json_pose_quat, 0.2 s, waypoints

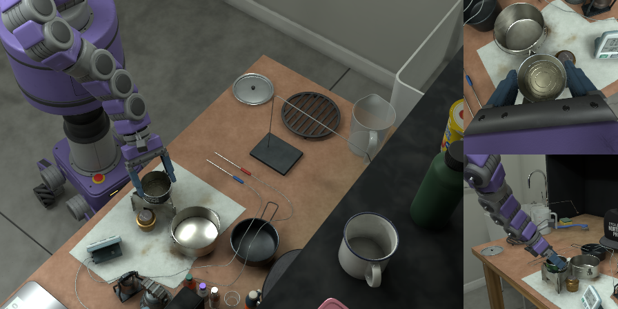R 584 -97 969, 63 -13 -77, -20 -98 0, 80. Base. Camera 1352 -549 2306, -43 40 -81, 66 75 2
{"arm": {"position": [0.584, -0.097, 0.969], "rotation": [0.035, 0.936, -0.091, 0.338], "gripper": 0.080}, "base": [0.000, 0.000, 0.000]}

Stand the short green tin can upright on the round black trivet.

{"arm": {"position": [0.584, -0.097, 0.984], "gripper": 0.070}}
